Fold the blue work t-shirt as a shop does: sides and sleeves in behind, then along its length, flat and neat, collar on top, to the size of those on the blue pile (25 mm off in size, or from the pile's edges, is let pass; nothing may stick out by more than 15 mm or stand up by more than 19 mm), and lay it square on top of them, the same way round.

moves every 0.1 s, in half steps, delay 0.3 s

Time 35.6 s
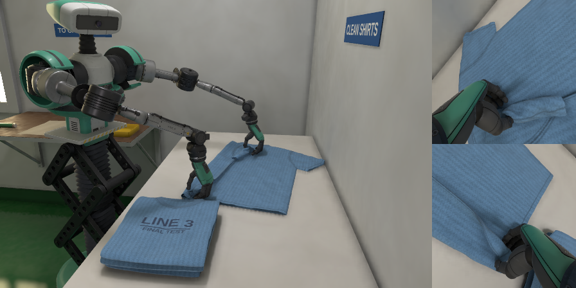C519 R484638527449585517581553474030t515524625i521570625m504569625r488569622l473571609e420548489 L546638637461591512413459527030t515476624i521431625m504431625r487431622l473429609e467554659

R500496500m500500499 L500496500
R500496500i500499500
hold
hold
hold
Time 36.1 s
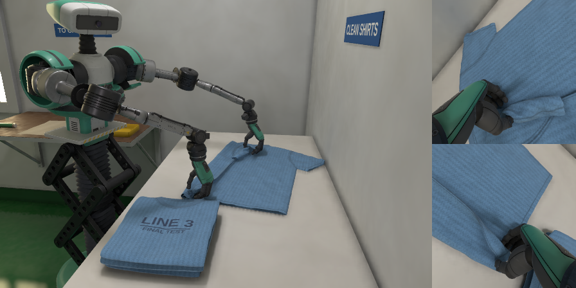C519 R484637527449585517581553474030t515525624i521569626m504569625r488569622l473571609e420548489 L545637637461591512413459527029t515475624i521431625m504431625r487431622l473429609e467554660

hold
R503504499498500495500t500496500i500504500m500504501r500505500l500504500 L503504499498500495500t500505500i500495500m500495500r500495500l500494500
R508508497494500487500t500490500i500510500m500510501r500510500l500509500 L507508494496500488500t500511500i500489500m500489500r500489500l501491500
R510508496494500483500t500489500i500510500m500510500r500511500l500511500e497488492 L510510491494500483500
R512508496495500481500i500510500m500509500l500507500e497488492 L512508487492500482500l500495500
R515512495494500478500i500509500m500508500l500503500e498492495 L513506488493500480500l499496500
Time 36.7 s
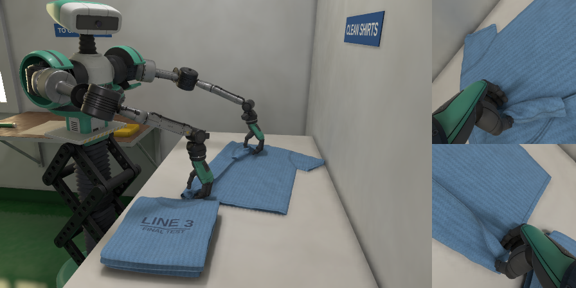C519 R485638527453587515583550473036t515521625i521571626m504572625r487574622l473575609e419548488 L546638637465593511411463528039t515480624i521426625m504426625r487426622l473424609e467554661

R517512494492500477500i500511500m500508501 L519504486494500478500i500497500m500498500
R519512490492500477500i500511500r500502500 L522504483492500477500
R519510490492500477500i500511500m500507501 L522502483492500477500e496496511
R519506490491500475500 L521498485491500475500
R518504492491500475500i501509500r500499500 L519494484491500473500i500501500
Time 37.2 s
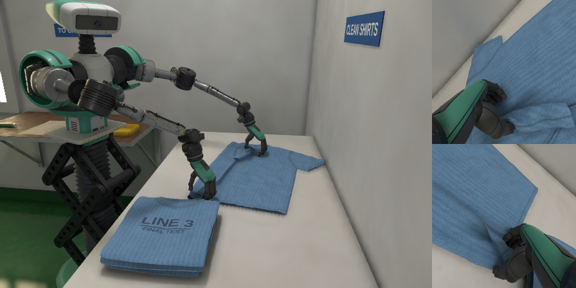C519 R490639526471595509591530471049t515513624i521577625m504579624r487581622l473583609e419544486 L551639633483598505406482530052t515486624i521420625m504420625r487420622l472417609e464555665

R516500491491500473500m500503501r500499500 L517494485491500473500i500501500
R516496493492500471500i501503501 L517492485490500472500
R515492495490500470500i500497501m500499501 L516492487490500472500
R515490495490500470500t500503500i499498501m500500499r500499500l500499500e497506497 L515492484490502472500
R517490496490500470500t501512499i499493500m500497499 L516494483491502475500
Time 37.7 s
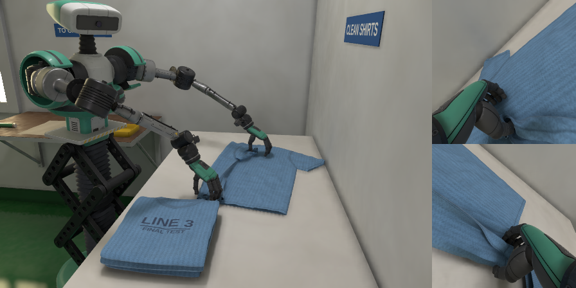C519 R495639523495600502595505470058t515513624i522587625m504585626r488581622l473583609e417545484 L557638629507600498405507530052t515487624i521420625m504419625r487420622l472417609e462554669

R517492494490500470500t501522496i499489499m500495499 L517496485492500482500
R517494496492500477500t501523495i500487498m500493499r500498500l500498500 L519498484
R517496494495500485500t501513497i500491499m500493499r500495500l500495500 L523498486
R520498493t500502501m500494500r500493500l500493500 L524498484501500498500
R520500493t499477504i500508501m500503501r500503500l500503500 L523498486
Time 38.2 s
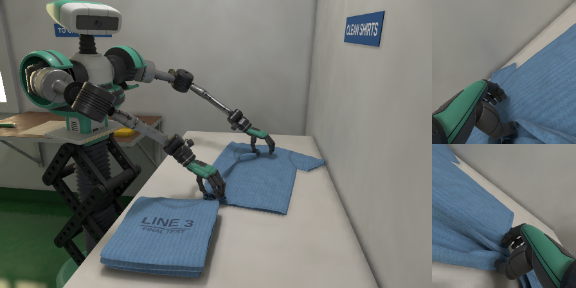C519 R500637522520598493593479471030t516532622i521575625m504580625r488580622l473581609e416548483 L563636625525596491408526529052t515487624i521420625m504419625r487420622l472417609e461558669

R520498493 L520500487
R517498494t499481502 L520498487
R517498494t499490500e507498509 L520500488
R516498493t500497500e509496510 L520498488
R516498493t500501500 L517498490e516490470
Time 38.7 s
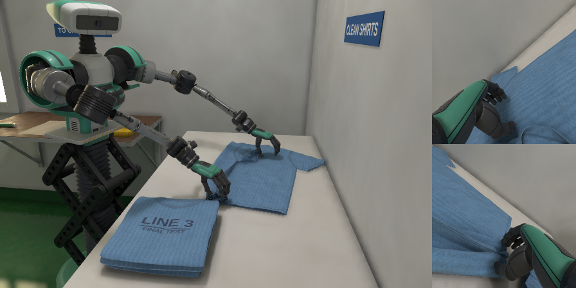C519 R506636520523597493593476471049t515515624i521579625m504580625r488580622l472582609e417549485 L568636621526596491408527530052t515487624i521420625m504419625r487420622l472417609e465558662

R515500495t500502500 L516498491e514492471
R513500494 L516498491e511496472
R512498496 L514498491e510500476
R515488495t499501500 L516488493e507496481
R517474496 L517474494
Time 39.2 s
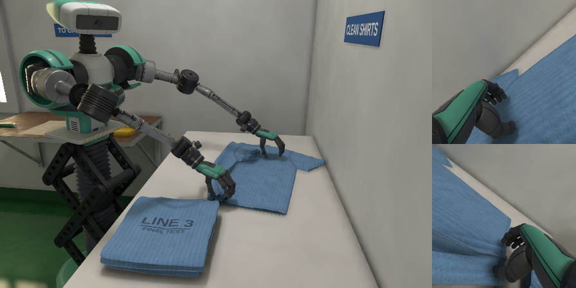C519 R510636519522597493593476471052t515513624i521580625m504580625r488581622l472582609e419548487 L573636618526596491408527530052t515487624i521420625m504419625r487420622l472417609e468557655

R517458494 L519460495
R516450493 L517450494
R515442495 L515442495
R510444497e501462496 L510444496
R505464498e501474498 L505464498
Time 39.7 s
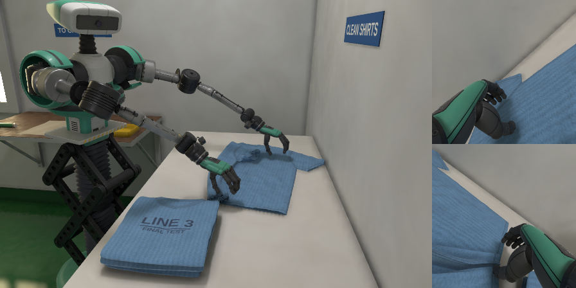C519 R514629517523597493593476471051t515514624i521580625m504580625r488581622l472582609e419545487 L577629617525596491408527530052t515487624i521420625m504419625r487420622l472417609e470555652

hold
R500498500
hold
hold
hold
